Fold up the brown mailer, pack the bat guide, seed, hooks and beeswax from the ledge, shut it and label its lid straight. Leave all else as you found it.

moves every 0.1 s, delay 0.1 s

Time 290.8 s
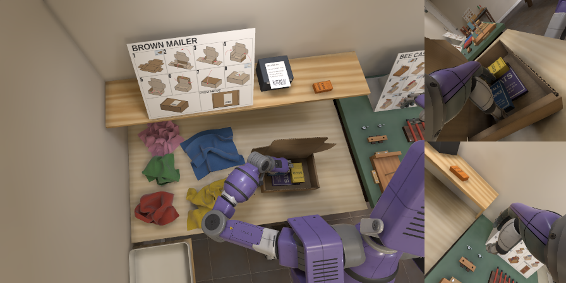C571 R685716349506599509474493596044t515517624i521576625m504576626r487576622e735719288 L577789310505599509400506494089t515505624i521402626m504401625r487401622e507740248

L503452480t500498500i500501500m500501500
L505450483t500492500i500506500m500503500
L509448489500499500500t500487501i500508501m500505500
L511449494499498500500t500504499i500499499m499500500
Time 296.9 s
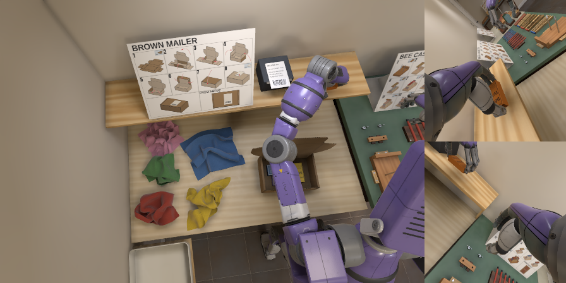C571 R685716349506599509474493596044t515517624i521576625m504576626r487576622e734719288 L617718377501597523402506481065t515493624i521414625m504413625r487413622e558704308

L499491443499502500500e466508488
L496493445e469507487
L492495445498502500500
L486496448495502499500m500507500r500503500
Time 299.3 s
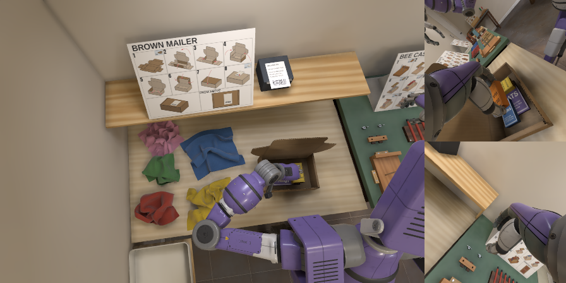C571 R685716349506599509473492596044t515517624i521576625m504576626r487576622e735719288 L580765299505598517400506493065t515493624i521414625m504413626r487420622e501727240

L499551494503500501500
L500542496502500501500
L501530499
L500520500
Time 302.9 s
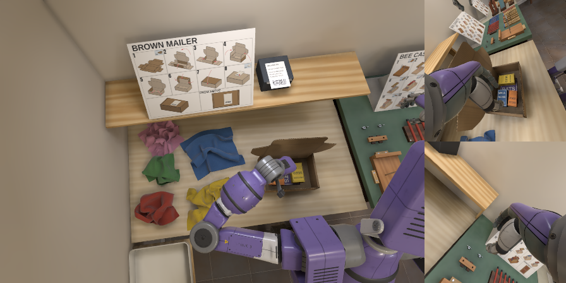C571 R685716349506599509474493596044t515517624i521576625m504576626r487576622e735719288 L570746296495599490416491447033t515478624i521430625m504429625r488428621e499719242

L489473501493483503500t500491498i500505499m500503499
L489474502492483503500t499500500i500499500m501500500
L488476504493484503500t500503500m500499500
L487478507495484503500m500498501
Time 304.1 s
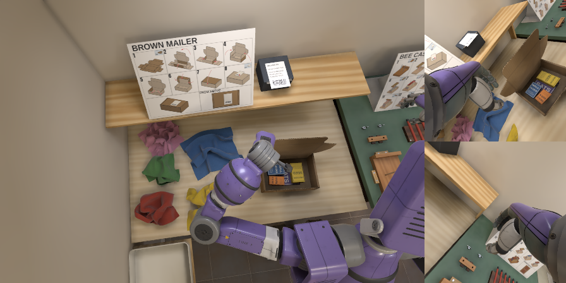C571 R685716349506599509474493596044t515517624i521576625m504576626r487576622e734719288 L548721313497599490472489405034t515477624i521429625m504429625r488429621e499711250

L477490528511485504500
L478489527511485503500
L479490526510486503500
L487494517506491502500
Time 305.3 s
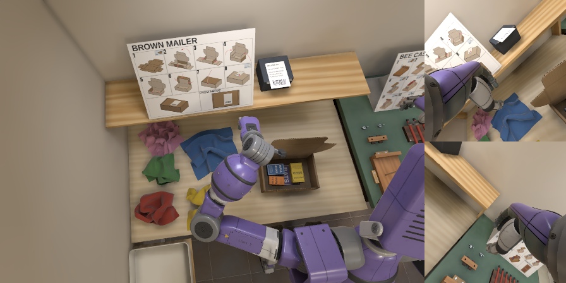C571 R684717345506599509474493596044t515517624i521576625m504576626r487576622e733719285 L535716325491599506499506400034t515477624i521429625m504429625r488429621e499711250

B451525500
B446528500
B444529500
B445528500
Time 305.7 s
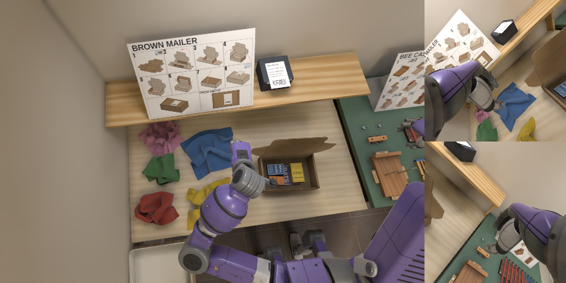C571 R676716322506599509473493596044t515517624i521576625m504576626r487576622e726719264 L526716302491599507499507400034t515477624i521429625m504429625r488429621e492711229

B449526500
B457522500
B466517500
B477512500
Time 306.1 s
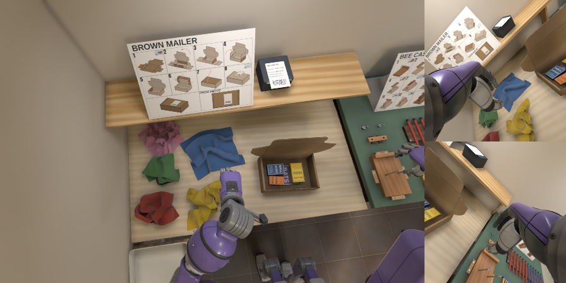C571 R668716299506599510474492596044t515517624i521576625m504576626r487576622e718719241 L518716279491599507499507400034t515477624i521429625m504429625r488429621e484711206

B490505500
hold
hold
hold
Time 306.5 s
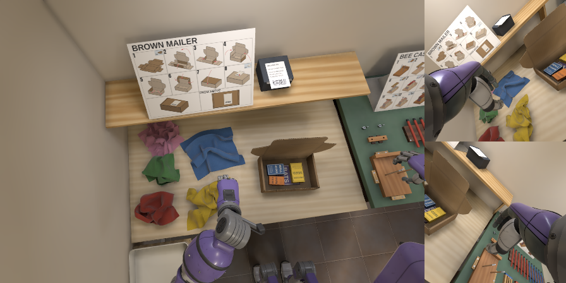C571 R666716295506599510474492596044t515517624i521576625m504576626r487576622e716719234 L517716275491599507499507400034t515477624i521429625m504429625r488429621e481711199

hold
hold
hold
hold
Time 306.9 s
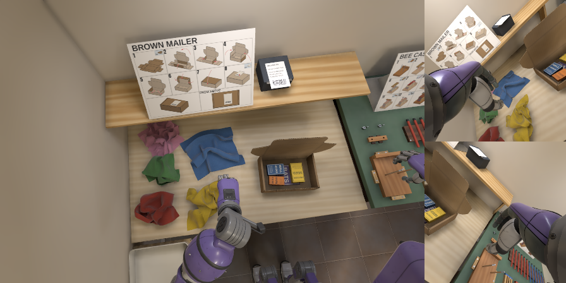C571 R666716295506599510474492596044t515517624i521576625m504576626r487576622e716719235 L517716275491599507499507400034t515477624i521429625m504429625r488429621e481711199

R495507511498501506500t500504500i500496500m500495500r500495500 L503507514500500493500t500497501i500504500m500505500r500504500
R490515522497502513500t500509500i500490500m500489500r500490500 L507515528499500487500t500496501
R488520528497503516500t500502500i500499500m500499500r500494500 L508519535499499484500t500496500i500504500m500505500r500504500
R488519527497503516500t500508499i500496499m500498499r501495500 L509519536499499484500i500501500m500501500r500503500
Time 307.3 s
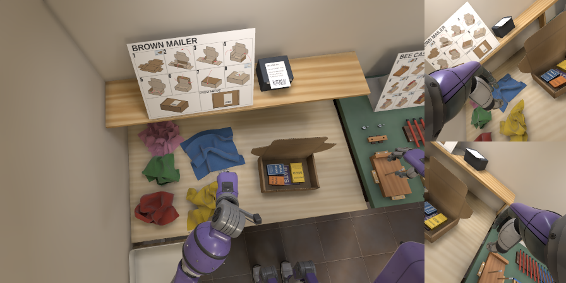C571 R663720301495600506476493597032t515522624i521570625m504569626r487570622e714722236 L519720282504600506500506400027t515475625i521432625m504433625r488432621e483714202

R487518526497503516500t500502500i500496500m500496500r500497500 L509518534500499484500t500491498i500505499m500503499
R487518526497502516500t500503500i500496500m500495500 L508518533500499484500t500499500i500501500m500501500
R488519526497503516500t500503500i500496500m500496500r500499500 L508518534500499484500t500493498i500504499m500503499
R488519526497503515500t500505499m500499499 L509518535500500484500t500503501i500499501m500499500
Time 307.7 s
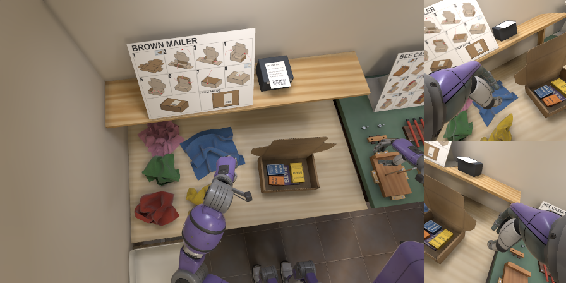C571 R657727311474597502481493598026t515525624i521567625m504567626r487566622e709729239 L523727295525597505502504400019t515469624i521436625m504435625r488434621e487720210

R488520526497503516500t500511498i500495499m500497499 L509519535500500484500
R487520526497503516500t500499500i500501500m500499500 L509520534500499484500
R487520526497503516500t500503500i500498500m500498500 L509520534500498484500
R487520525497503515500t500496502i500502501m500501501 L509519533500499484500
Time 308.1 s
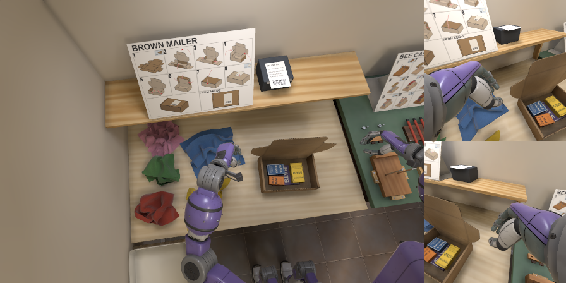C571 R650736323450586498487495599018t515531623i521565625m504564625r488566622e703736242 L528735312549587504504502400022t515472624i521435626m504435625r488434621e493727219

R485521520496503515500t500498501 L512521530500499484500
R483522514497503516500i500501500m500501500 L515522524500499484500
R479523508497503516500 L521525515500499484500
R478522502497503514500 L523524506500499485500
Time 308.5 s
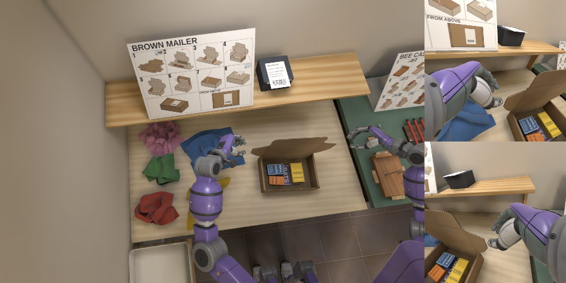C571 R644743330433574496491498600021t515529624i521565625m504565626r488566622e696743244 L533743323567574504505501400022t515472624i521435626m504434625r488434621e502733226

R486514499498502509500 L515515502500499491500
hold
R500500500 L501500500
hold
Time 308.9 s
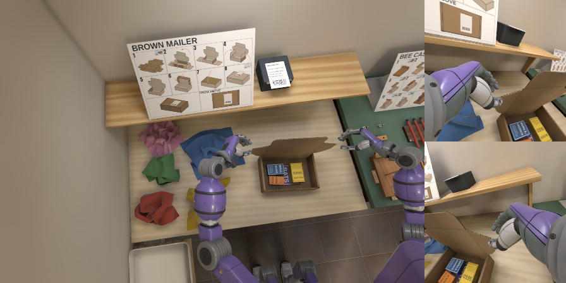C571 R637749330423564495494500600021t515529624i521565625m504565625r488566622e692749242 L540749325576564505506500400022t515472624i521435626m504434625r488434621e505739227

hold
L499500500
hold
R499499500
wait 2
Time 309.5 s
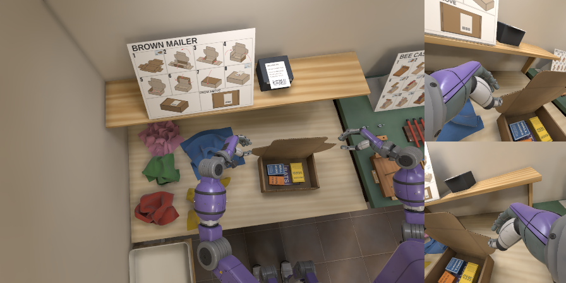C571 R637749331424564495494500600021t515529624i521565625m504565625r488566622e692749242 L540749325576564505506500400022t515472624i521435626m504434625r488434621e505739226

hold
R492507500t500504500i500496500m500496500r500496500 L509507500t500496500i500504500m500504500r500504500
R483515500t500506499i500498500m500499500 L518514501t500494499i500504499m500501500e503506499
R479519499t500502500i500499500m500499500r500498500 L522519501t500498500i500503500m500501500r500501500
R481516499t500503499i500499500m500499500r500499500 L519516501t500497499i500503499m500501500r500501500
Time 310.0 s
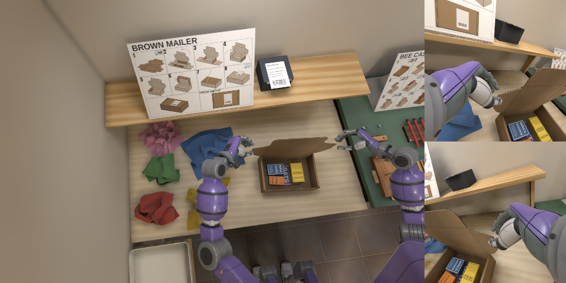C571 R634752330424564495494500600016t515532624i521563625m504563625r488563622e690751242 L544752325576565505506500400017t515469624i521438626m504437625r488437621e506741226

R488510499t501510497i500494498m500496499 L513510501t501490497i500506498m500503499
Rt500501500i500499500m499500500 Lt499500500i500501500m501500500
Rt500506498i500497499m500498499 Lt500495499i500503500m500501500
R500500500t500507498i500497499m500498499r500495500 Lt500493498i500504499m500502499r500505500
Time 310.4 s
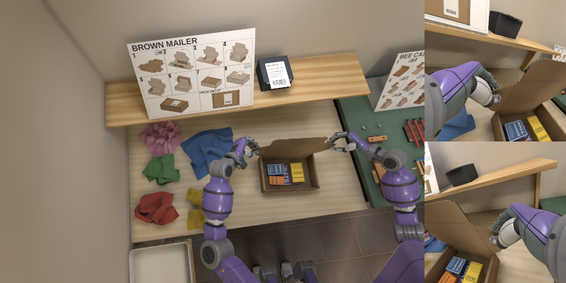C571 R629756330424564495494500600007t516538623i521559624m504561625r488562622e688753241 L549756325576565505506500400007t516462623i521442624m504438625r488438621e508743226

Rt501514495i500492497m500496498 Lt502485495i499509497m500505499
Rt501513495i499493498m500496499 Lt499505502i500499501m500501501r500501500
Ri499493498r500498500 L500500500t499509502i500496501m500502501r500504500
Rt501510496i499492498r500496498 Lt499509502m500503501r500504500
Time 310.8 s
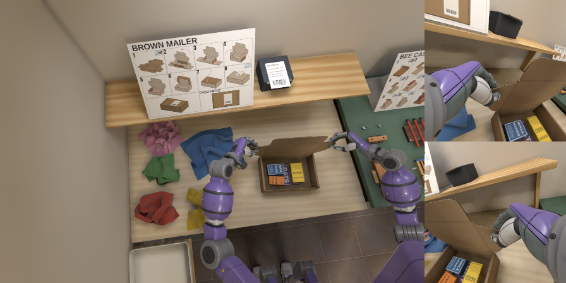C571 R628756330424564495494500600000t516543621i521557623m504558623r487558622e688753241 L549756325576564505506500400002t516459622i521444624m504441624r488442621e508743226

Rm500497499 Lm500505500
Rt502511496i500492497 Lm500505500r500505500
Rt502512495i500492497m500497499r501498499 Li500499500m500505500
Lm500503500r500501500
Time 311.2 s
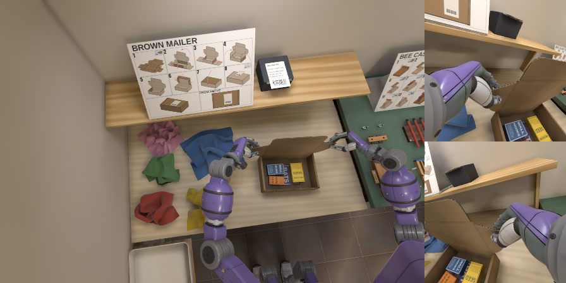C571 R629756330424564495494500600000t516543621i520556624m504557624r487557621e688753241 L549756325576565505506500400010t515467624i521440625m504445625r488446622e508743226

Rt501513495i500492497 Lt501491498i500504499m500501499
Rr500499500 Lt502484495i500509497m500503497
Lt502480493i499511496m500504497
Ri499491497m501496499 Lt502485494m500505497r500501500
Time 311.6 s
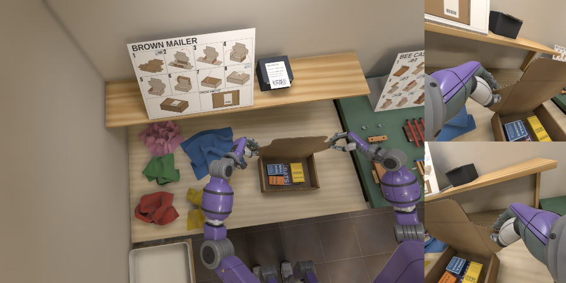C571 R629756330423564495494500600000t516543622i521556624m504557624r488557621e688753241 L549756325576565505506500400001t515461623i521444624m504447625r488447622e508743226

Lm501506497r500504498
R500500500500501500500 L499500500500499500500i500506498m501507497
R500501498500508501500 L499500498500492499500r501504498
R500501495500515502500 L500500495500485498500
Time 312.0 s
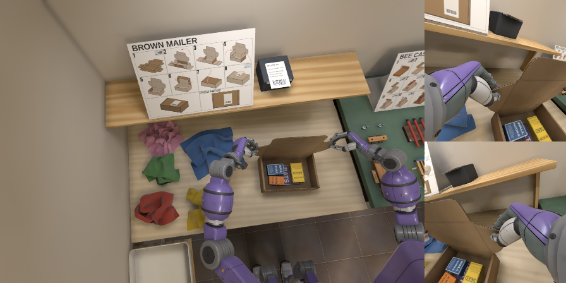C571 R629756330423564497496500600000t516543622i520556624m505557624r488557622e688753241 L549756325576564506508500400000t516459622i520446623m504447625r487448621e508743226

R500501492499518502500 L501500492500482498500t501486495i500506498m500507497
R499501490499519502500 L501501490499481498500
R498501490499520502500 L502501490499480497500
R497501490499520502500 L503501490499480497500t501484494i500506498
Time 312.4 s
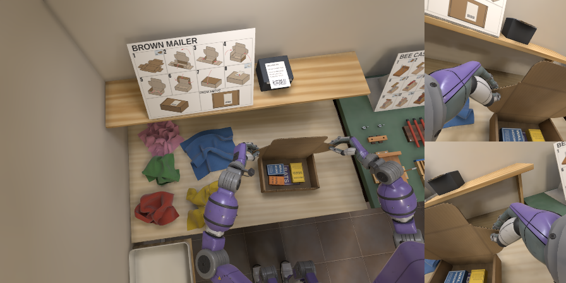C571 R629756328423562517522501598000t516543622i520556624m505557624r488558622e689759235 L549756323574562526534499406000t515460623i521447623m504447625r488447622e504747218

R497501490499520502500t502514494m500495498r500496499 L504501491499481497500
R496501491498519502500 L505501492498481497500
R495501491498519502500 L506501492498481497500
R494501491498520503500 L507501492498480497500
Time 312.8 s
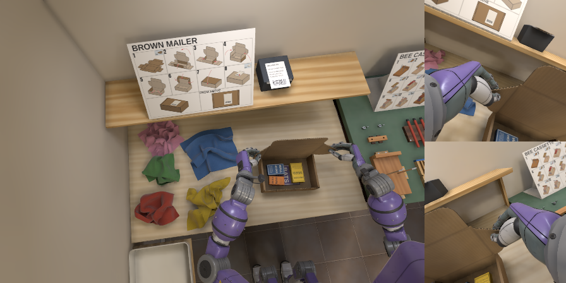C571 R628756325430560537549503587000t515543622i520555624m505557625r487560622e684766229 L551756320566560545559497419000t515461623i521448623m504447625r488446622e505753213

R493501491498520503500 L508501492498480497500
R493501492498519502500 L508501493498480498500t503483493i499504498
R492501493498519502500 L509500494498480498500
R491501493497520503500 L509500495498480497500
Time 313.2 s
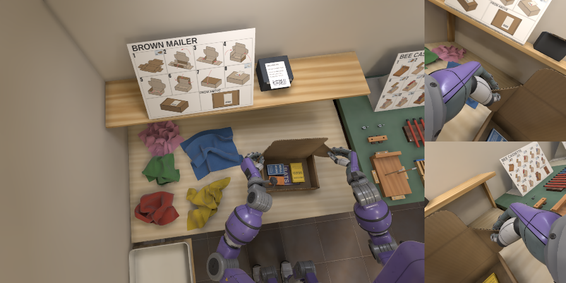C571 R626756322441559555571506570000t515543622i520555624m505557624r487560623e672771227 L553756317552559562579494439000t515461623i521448623m504447625r488445622e513760213

R491501494497520503500e473502507 L509501495498481497500e526508513
R490501494497519502500e483496512 L510501495497481497500
R488501495497518502500e485492516 L513501496497481497500
R486501495497517502500e483492517 L515500496497483497500
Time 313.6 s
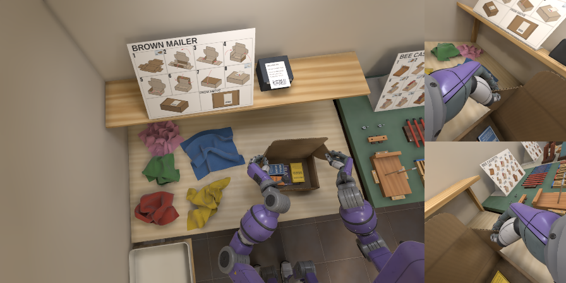C571 R624756319454559566586510550000t515542622i520555624m505557624r487560623e662772230 L555756315537559571591490460000t515461623i520448623m504447625r488445622e524764217

R486501496498511502500e484494511 L515500498498489498500
R486501497e487497506 L514500499
R486501499e489498503 L514500501i500504499m501508496
R488501500t502512496i500494498m500497499r500498499e493499502 L512501501
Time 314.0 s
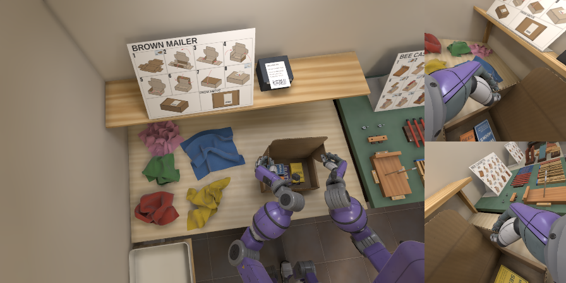C571 R619756318465560572593513534000t516542622i520556624m505556624r487556622e656770234 L561756314526560576596487477000t515460623i520447623m504447625r488448621e533765222

R495501501500494500500t500504499i500497499m500499500r500501500 L506500501t502483493i500506498r500501499
R504501500501489499500t499500500i500499500m500501500r500503501 L500501500
R511500496501485498500t499499499i500500499m500502500r500504501 L498501500
R514498492502482498500t499498499i500501499m500503500r500504500 L497500499t501483493i500507497m500509496r500499500
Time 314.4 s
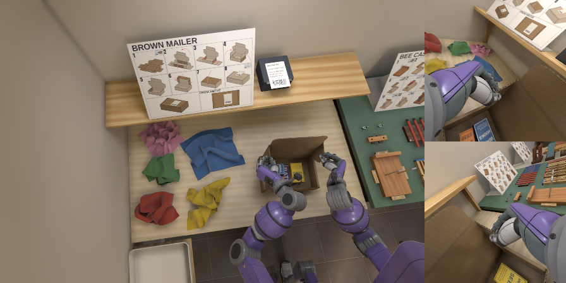C571 R618756318460560570590512541001t516541623i520557625m504556624r487557621e658770234 L562756314525560576597487478000t516460623i521446624m505447625r488449620e535765223

R517494488502481498500t499498499i500501499m500503500r500504500 L498500500
R520491486502481498500t500493500i500505500m500506500r500507500e546496485
R519493489502481498500t500486502i500513501m500512501r500510500 Li499505498
R518496494502481498500t500480502i500520501m500516501r500513500
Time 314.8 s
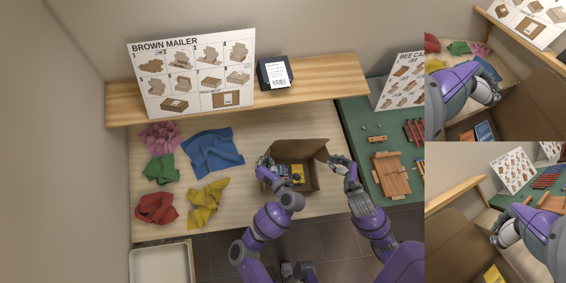C571 R625753312443560557574507566011t515536622i520563624m504562624r487564622e674770228 L561756314526560575596487477000t515461623i521447623m504447625r488447621e534766222

R516498499501482499500t500478502i500520500m500517501r500515500
R516498503501482499500i500511500m500512500r500512500
R514499508501482499500i500503500r500508500
R511501512501482499500
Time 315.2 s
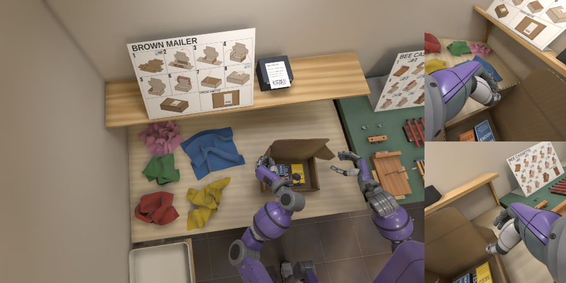C571 R631752311431560541554505584053t515513625i521583625m504581625r487580622e690765223 L561756314526560575596487477000t515460623i520447623m504447625r488447621e534766222

R510502516501482499500
R510502518502482499500t500499500
R509502518502482499500
R509502518501482499500
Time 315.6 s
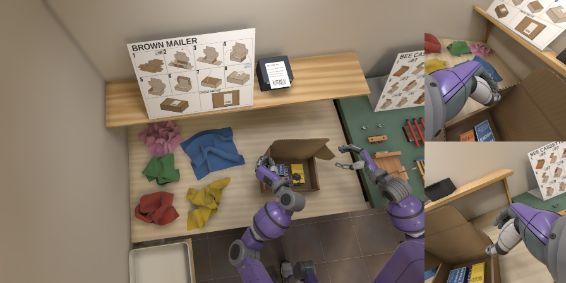C571 R635753317424561523530502595055t515512625i520582625m504582625r487583622e700758224 L561756314526560575596487477000t515460623i520447623m504447625r488447621e534766222

R509502518501482499500
R507502517501484499500
R505500511501490499500e499490512
R502500504e501495505
